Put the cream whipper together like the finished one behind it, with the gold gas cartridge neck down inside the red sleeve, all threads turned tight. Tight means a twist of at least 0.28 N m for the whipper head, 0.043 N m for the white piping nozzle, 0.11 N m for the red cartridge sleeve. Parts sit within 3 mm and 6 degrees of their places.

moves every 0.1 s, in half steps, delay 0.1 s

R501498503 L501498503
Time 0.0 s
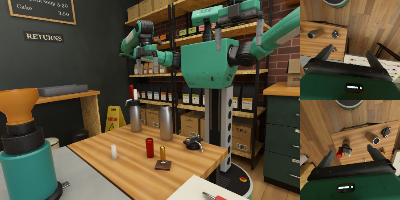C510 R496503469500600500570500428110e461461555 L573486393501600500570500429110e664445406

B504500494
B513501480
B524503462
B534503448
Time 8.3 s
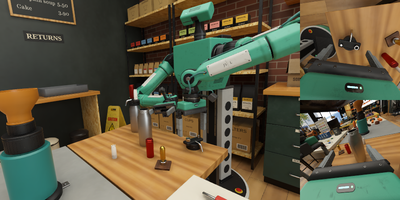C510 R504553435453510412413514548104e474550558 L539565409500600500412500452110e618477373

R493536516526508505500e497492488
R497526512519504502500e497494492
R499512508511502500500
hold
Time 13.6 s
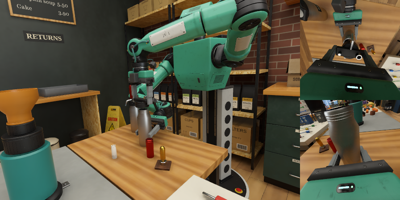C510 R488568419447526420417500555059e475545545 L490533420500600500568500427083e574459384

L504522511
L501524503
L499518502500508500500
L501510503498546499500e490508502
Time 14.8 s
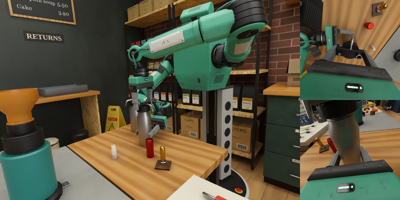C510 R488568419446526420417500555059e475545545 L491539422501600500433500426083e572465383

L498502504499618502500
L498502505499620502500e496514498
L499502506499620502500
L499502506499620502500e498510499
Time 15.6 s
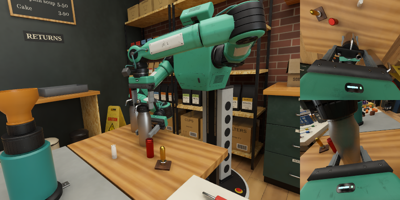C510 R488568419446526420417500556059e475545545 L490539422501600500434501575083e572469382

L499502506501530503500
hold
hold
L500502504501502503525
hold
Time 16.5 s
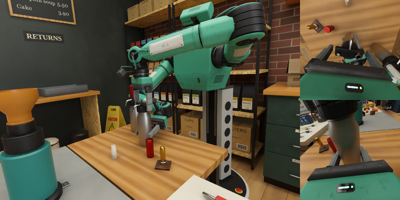C510 R488568419446526420417500555059e475545545 L490539423500600500453500588108e572470381

L501496503500390500500
L501494503500376500500
L501496503502374501500e497492503
L501498503502374501500
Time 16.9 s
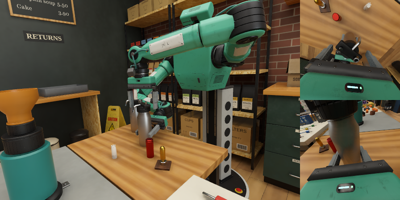C510 R488568419446526420417500555059e475545545 L490539423500600500408500540108e572469382

L501496503500376500500e496488505
L501498503500376500500
L498496504500376500500e493488506
L501498503501376498500
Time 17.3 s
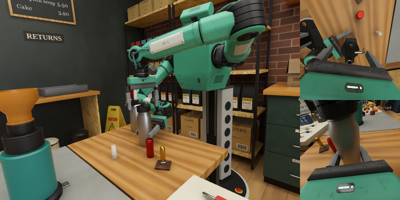C510 R488568419446526420417500555059e475545545 L490539423500600500412500452108e572467382

L501498503501376498500e493486506
L501498503500376500500
L501498503500376500500e496488505
L501498503500374500500
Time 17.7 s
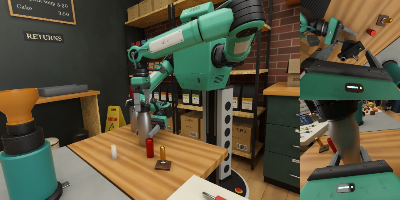C510 R488568419446526420417500555059e475545545 L490539422500600500482500402108e572464383

L501498503500402500464e496488505
L501498503500448500500
hold
hold
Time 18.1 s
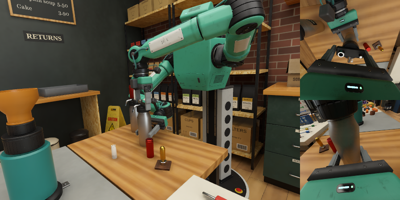C510 R488568419446526420417500555059e475545545 L490539422500600499547499412084e572461384

L500498504502528501500
L500498504502576501500
L500498504500612500500e499514497
L500498504500624500500
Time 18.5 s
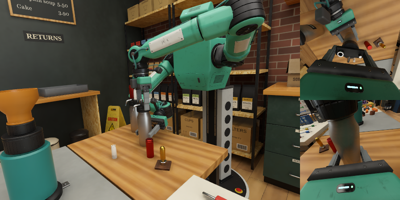C510 R488568419446526420417500556059e475545545 L490539422500600500526500404083e572463383

L500498504499626502500e499514497
L500498504499626502500
L500498504499626502500e499514497
L498498504499626502500
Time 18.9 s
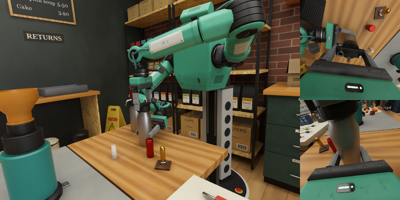C510 R488568419446526420417500556059e475545545 L490539422501600500442500419083e572465383

L498498504499626502500e499512497
L499498502501626503500
L499498502501626503500e502514496
L498498504501626503500
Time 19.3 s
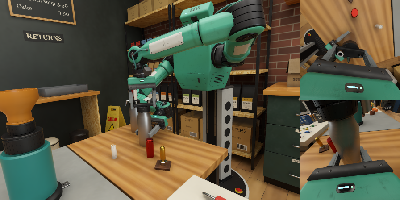C510 R488568419446526420417500556059e475545545 L490539422501600500400501495083e572468382

L498498504501626503500e498510499
L498498504501624503500
L498498504501598503500
L498498504501552503500
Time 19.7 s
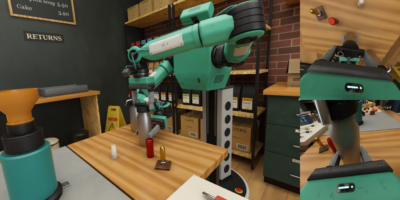C510 R488568419446526420417500556059e475545545 L491539422501600499434501575083e572470382

hold
hold
hold
L500498504501500503525
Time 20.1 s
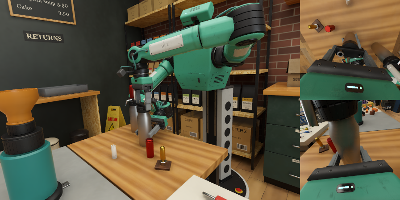C510 R488568419446526420417500556059e475545545 L491539422501600499453501588083e572471382

hold
hold
L501498503
L501498503500472500500e497492503
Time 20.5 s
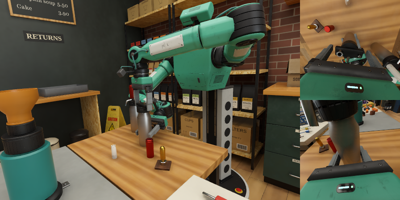C510 R488568419446526420417499555059e475545545 L490539423500600500453500588108e572471381

L501498503500426500500
L499496502500390500500
L501498503502376501500e497492503
L501498503500374500500
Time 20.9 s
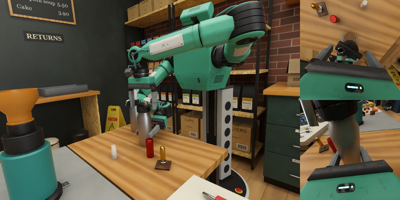C510 R488568419446526420417499555059e475545545 L490539423500600500413500550108e572470382

L501498503500374500500
L501498503500376500500e497494503
L501498503500374500500
L501498503500376500500e496486505
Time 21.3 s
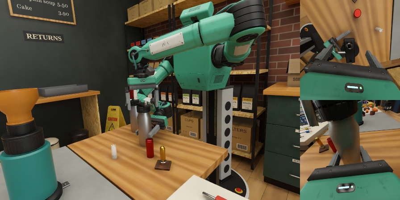C510 R488568419446526420417500555059e475545545 L490539422500600500407500463108e572468382

L501498503500376500500
L501496503500376500500e496488505
L500498504502376501500e492484507
L501498503502374501500
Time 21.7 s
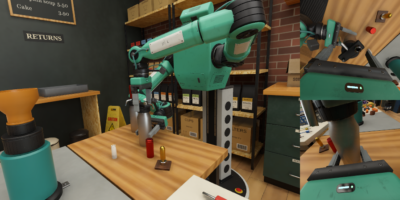C510 R488568419446526420417500555059e475545545 L490539423500600500471500404108e572465383

L501498503501374498500
L501498503501402498464e493490506
L501498503500450500500
hold
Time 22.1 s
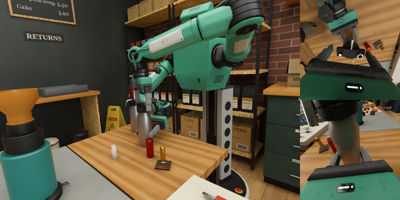C510 R488568419446526420417500555059e475545545 L490539423500600500546500411096e571462384

hold
hold
hold
L500498504500526500500
L500498504500574500500
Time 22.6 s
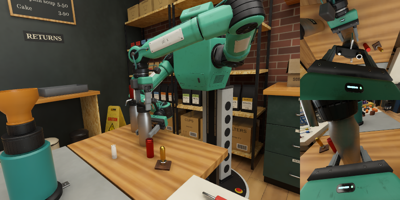C510 R488568419446526420417500556059e475545545 L490539422500600500546500411083e572461384

L500500504500612500500e497518497
L501500503500624500500
L501500503499626502500e499514497
L499500502499626502500
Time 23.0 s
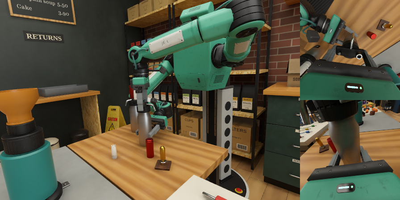C510 R488568419446526420417500556059e475545545 L490539422501600500472500404083e572464383

L498498504499626502500
L498498504499626502500e499514497
L498498504499626502500
L498498504499626502500e498508499
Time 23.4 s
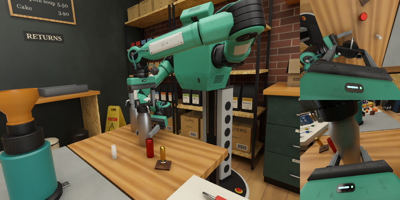C510 R488568419446526420417500556059e475545545 L491540422501600500407501462083e572467382

L498498504501626503500
L499498502501626503500e502514496
L498498504501626503500
L498498504501624503500e502514496
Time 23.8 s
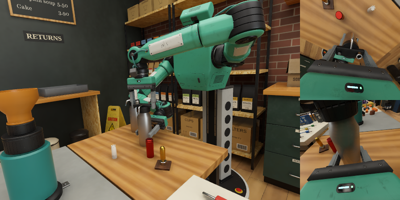C510 R488568419446527420417500556059e475545545 L491540422502600499413502550083e572469382

L498498504501598503500
L498498504503550503500
L498498504503514503500
hold
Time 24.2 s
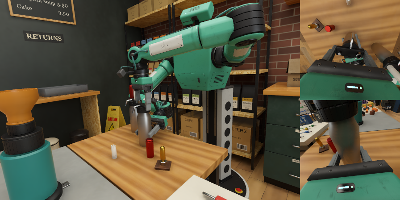C510 R488568419446527420417500556059e475545545 L491540422501600499452501588083e572471382

hold
L498498505501500503525
hold
hold
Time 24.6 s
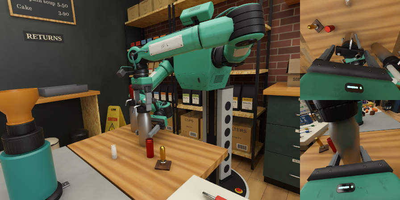C510 R488568419446526420417499555059e475545545 L490540423501600499453501588106e572471382

hold
L504498502502472501500e499494502
L502498501502426501500
L501498503500390500500
